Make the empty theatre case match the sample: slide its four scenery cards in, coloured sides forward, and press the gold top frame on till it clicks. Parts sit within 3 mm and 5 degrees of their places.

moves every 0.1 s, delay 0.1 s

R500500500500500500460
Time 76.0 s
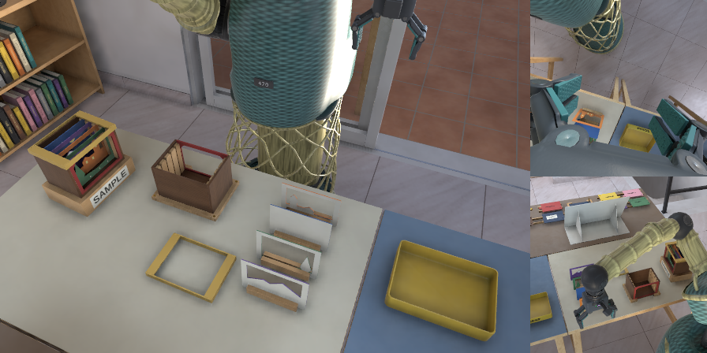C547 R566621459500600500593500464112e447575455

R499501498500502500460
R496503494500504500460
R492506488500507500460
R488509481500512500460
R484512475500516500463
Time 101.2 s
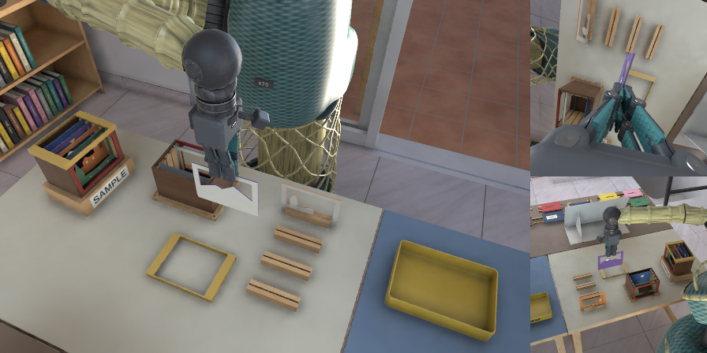C547 R477642389500600499460499409001e390585471

R468501545
R469501545
R471501543
R473502539
R480506529
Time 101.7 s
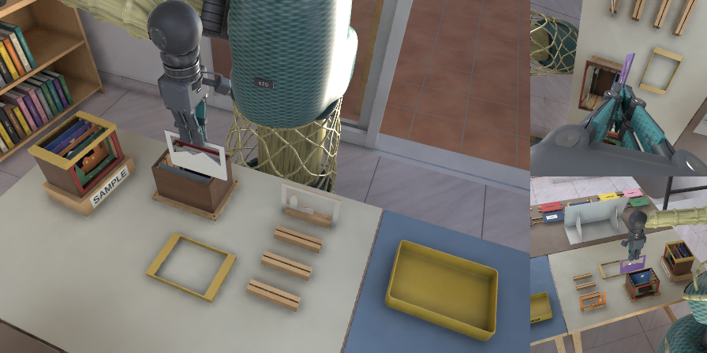C547 R461642414500600499460499409001e370584492

R488509518
R495508508
R498504503
R500502501
hold
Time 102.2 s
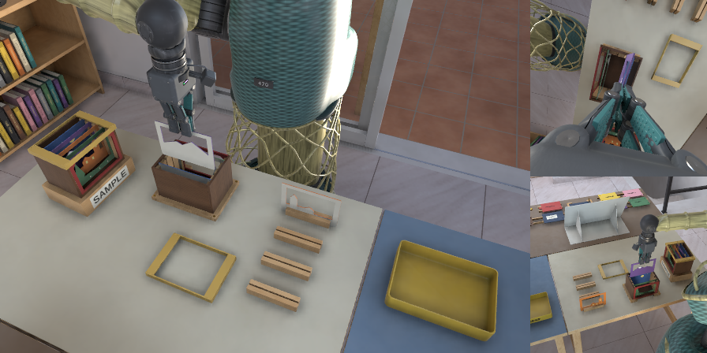C547 R454645423500600500460500409001e363586500

hold
hold
hold
R500503501
R500507501
R500509500501499500500
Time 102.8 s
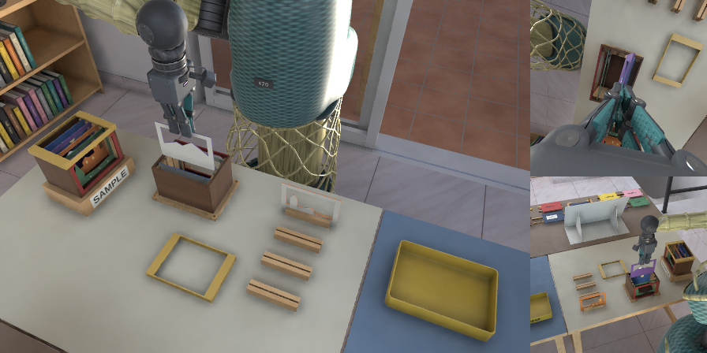C547 R454646423500600500460500409001e363587500

R501510500
R501511500
R500512500
R500518500
R500526500
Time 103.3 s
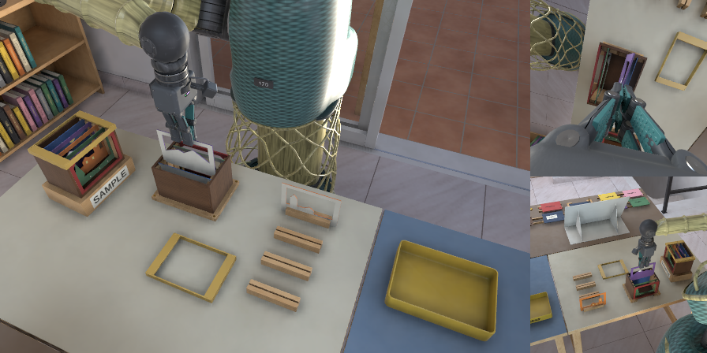C547 R454653423500600501460501408001e362589498

R501530500
R500531500e495515494
R500530500
R500526500
R501517500
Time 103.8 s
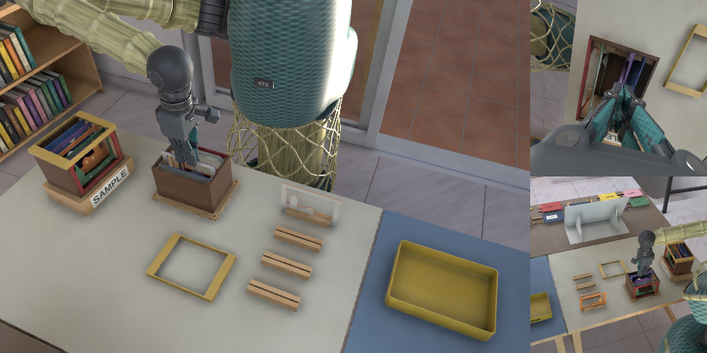C547 R454669423500600501460501408001e361595495

R501510500
hold
hold
hold
R501500500
hold
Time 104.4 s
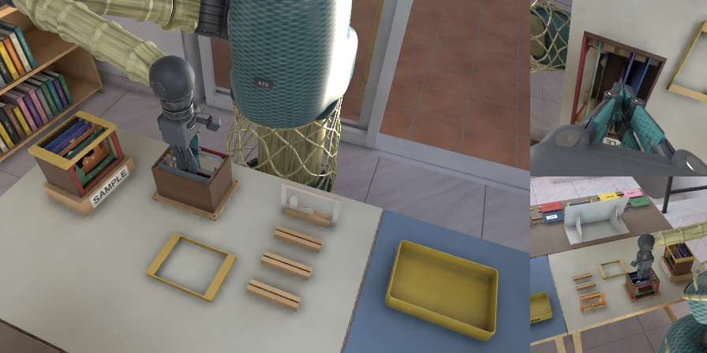C547 R454673423500600501460501408001e360597494

hold
R500500500500500500510
hold
R500500500500500500505
hold
R501497500
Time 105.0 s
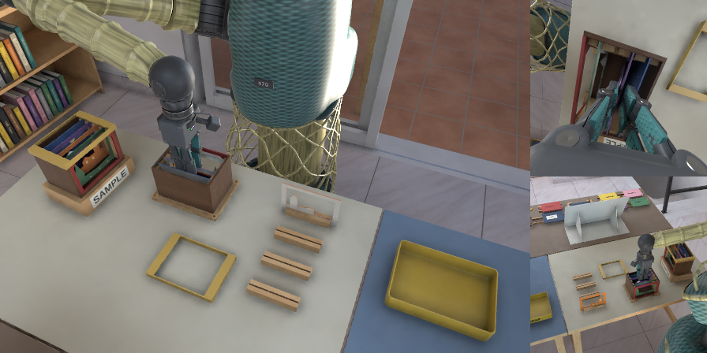C547 R454673423500600501460501408007e360598494

R501491501
R501485501
R500481500
R508480497
R521481494
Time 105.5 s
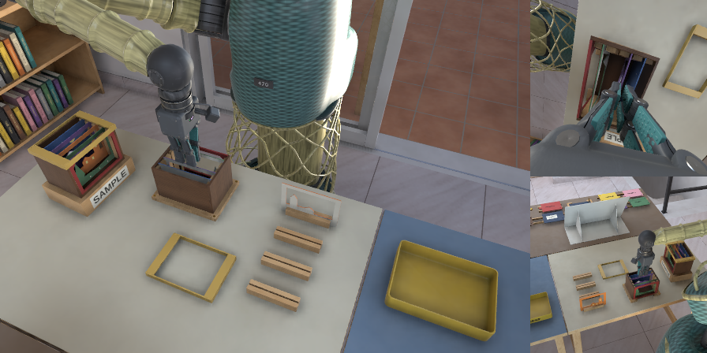C547 R455666423500600501460501408007e361595495

R535486491
R544493489e528491471
R548499487
R549501487
R549500487
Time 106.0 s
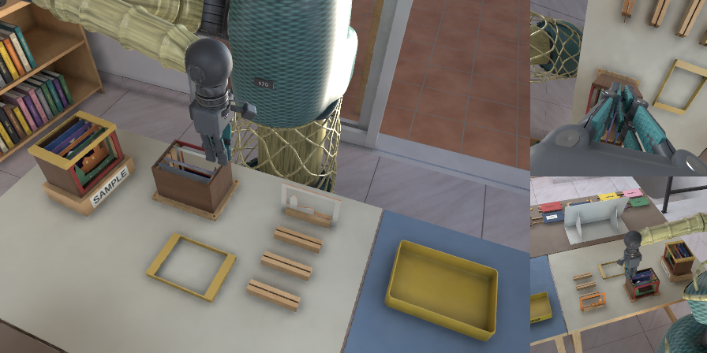C547 R476661417500600501460501408007e375589482

R549499488
R548500488
R548501487
R547502487499501499500
R544502489
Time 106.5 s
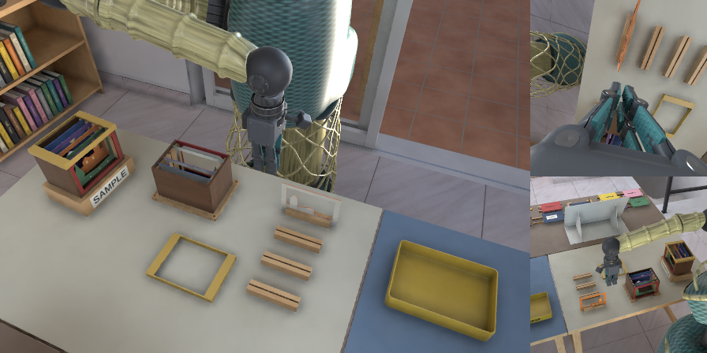C547 R502661410499600501460501408007e397585466

R540504490499500500500e534503480
R537506490
R531509492
R522510494499500499500
R512509497
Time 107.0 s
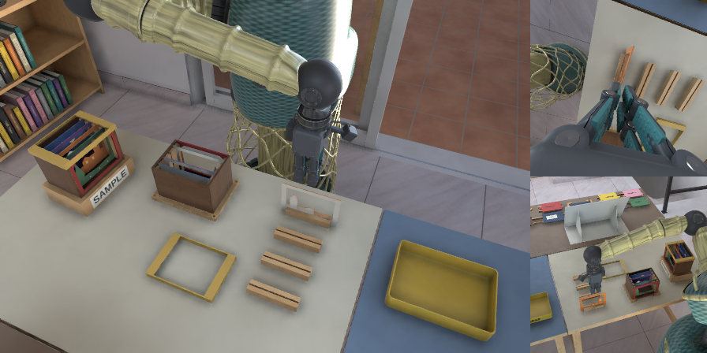C547 R523665404499600501460500408007e416586456

R505506499
hold
hold
hold
hold
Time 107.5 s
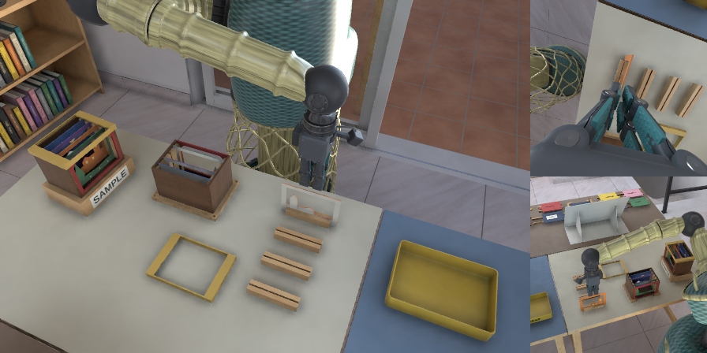C547 R525667404500600500460500408007e419588454

hold
R500500500
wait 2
R500504500500500500513
R500509500
R501513500
R501515500
R501513501
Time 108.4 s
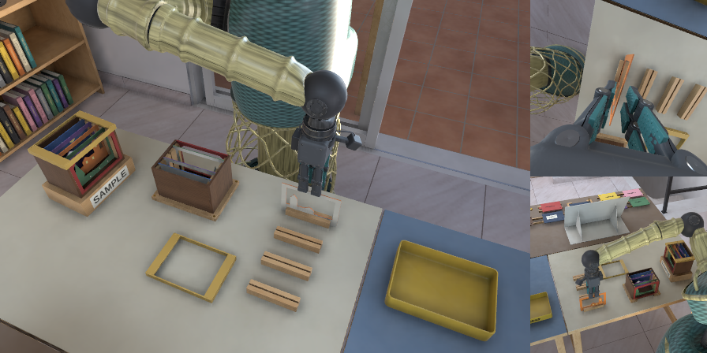C547 R525670403500600500460500408020e418589453

R500510501
R500505500
hold
hold
hold
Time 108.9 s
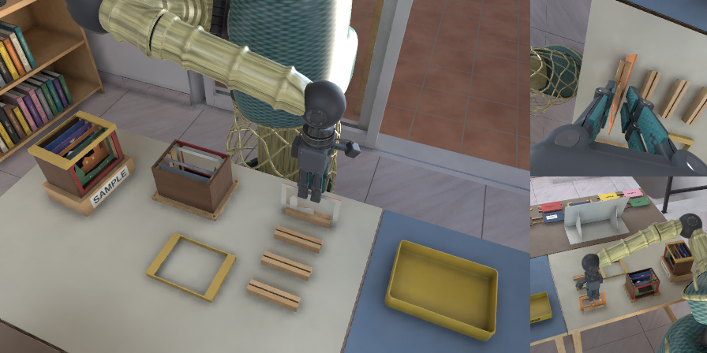C547 R525675404500600500460500408020e419591452

R500500500500500500480
hold
hold
hold
R500497500
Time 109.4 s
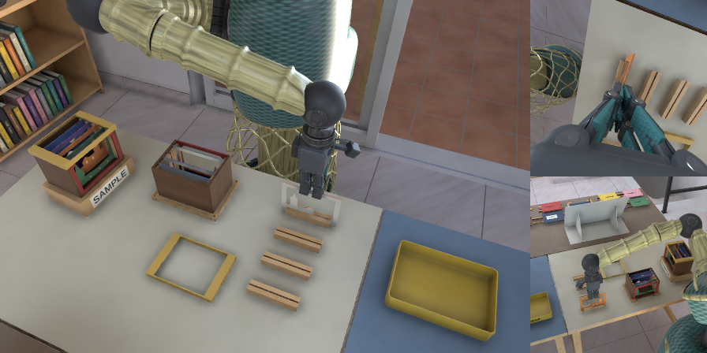C547 R525675404500600500460500408001e419591452

R500491501
R500481501
R500470500
R498460500
R495453502
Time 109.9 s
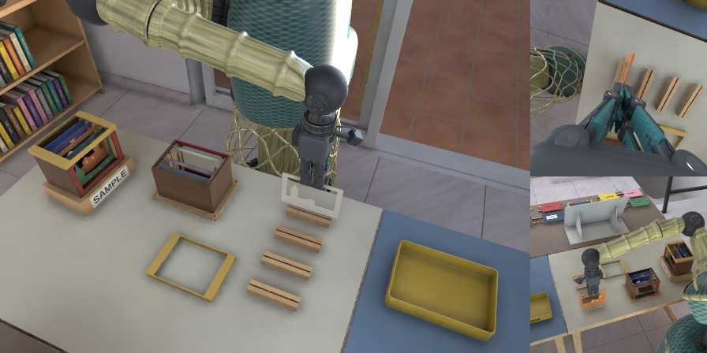C547 R525665404500600500460500408001e418588454

R486452506
R474458510
R463469513
R454482515
R450491517
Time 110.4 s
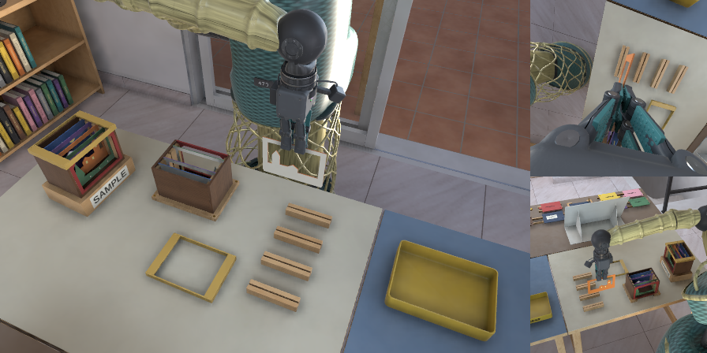C547 R511643409500600499460499408001e408579464

R449497518
R449500518
R448501518
R448501518
R449501518e459512532
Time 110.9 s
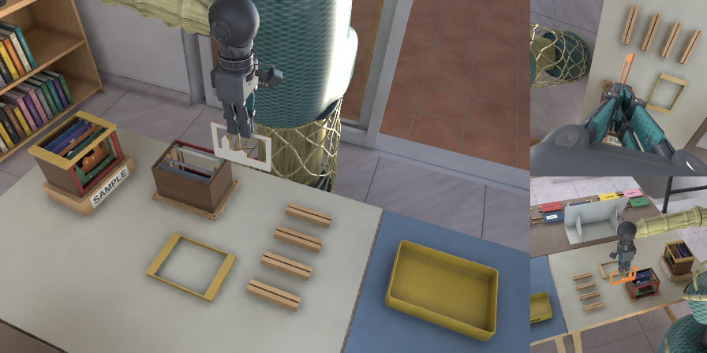C547 R483642419501600499460499408001e384580480

R451501517e462513531
R453502516e466512531
R462504513e473511526
R474507510
R486508505
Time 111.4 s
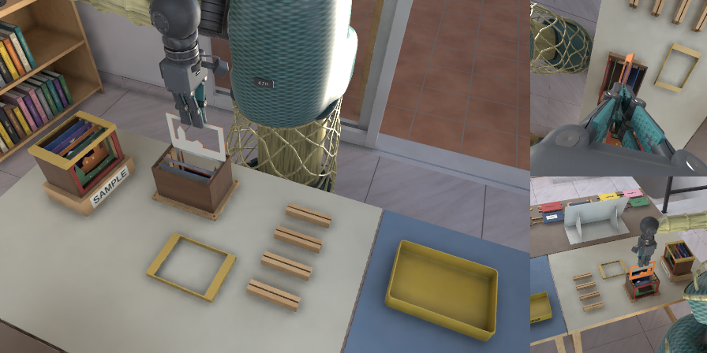C547 R459643427501600499460500408001e364586498

R495506502
R499503500
hold
hold
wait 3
R500504500501500500500
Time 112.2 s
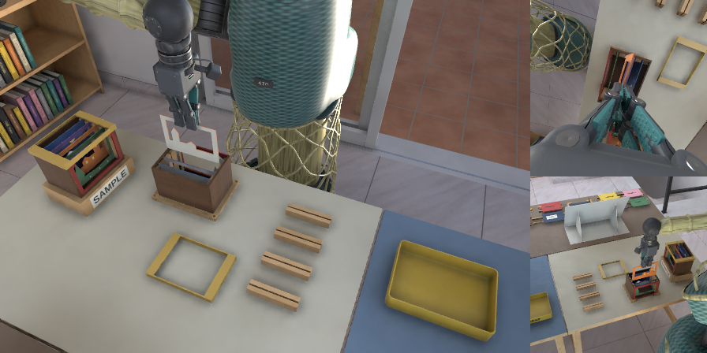C547 R457645428500600500460500408001e361588500

R501507499
R501509499
R500510500
R500511500
R501512500
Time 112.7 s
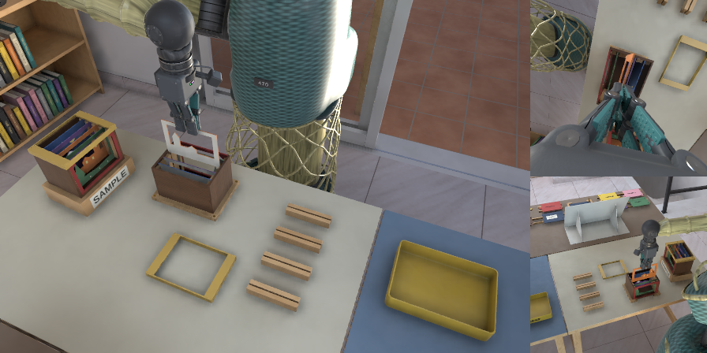C547 R457649428500600501460501408001e361590499

R501518500
R500525500
R500530500
R500532500
R500530500e496515494
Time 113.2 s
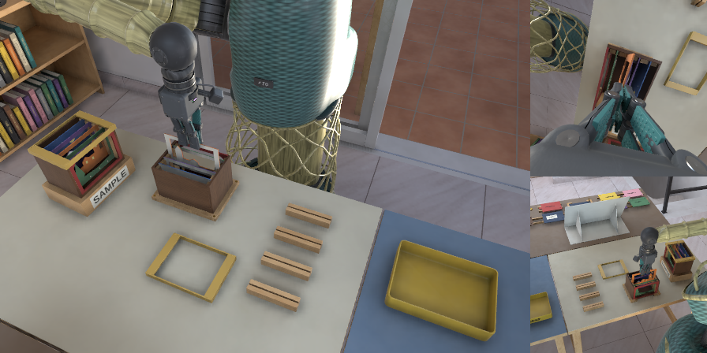C547 R457661428500600501460501408001e360594497

R501526500e496515494
R500518501
R500510500
R501504500
hold
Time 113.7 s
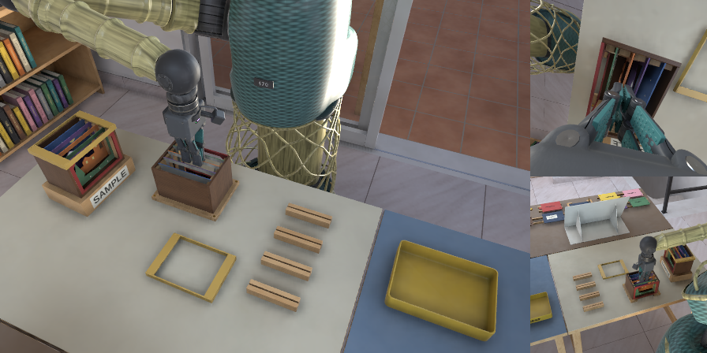C547 R457673428500600501460501408001e359599494

hold
R500500500500499500510
hold
hold
hold
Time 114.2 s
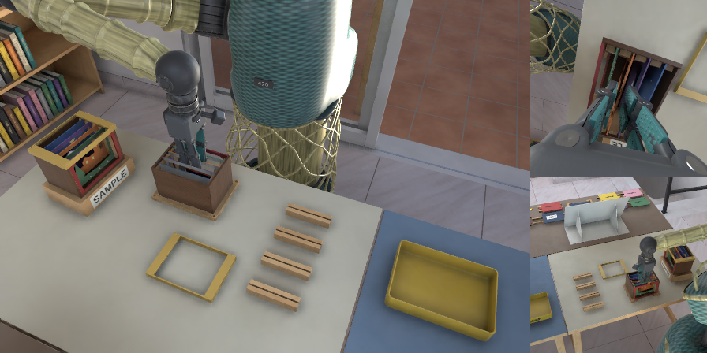C547 R457673428500600501461501408016e359600494

hold
R500494500500501500492
R500488500
R501482500
R502479498500499500500
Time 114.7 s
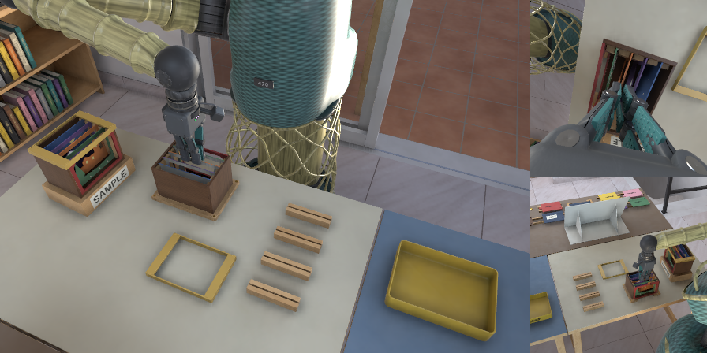C547 R457670428500600501460501408006e359598495

R503480491500496500500
R505483484501493500500
R508491476500488500500
R510498470500484500500
R510500467500483500500
